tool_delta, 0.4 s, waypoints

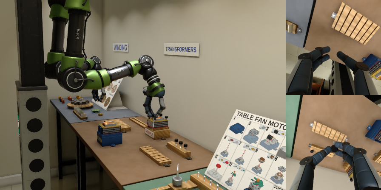R 57 314 1271, -4 100 2, -83 -5 56, 7, tips 0 -12 145, 12 12 146, -12 12 146. L -275 339 1752, -4 100 -3, 73 1 -69, 16, tips 0 17 146, 12 -16 147, -12 -16 147. Base. Camera 1340, 0 17 98, 100 -2 0

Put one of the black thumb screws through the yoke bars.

R484597508499504432493t500512495i500491497m500490496 L500500500500500500501t500500500i500500500m500500500 B500500500
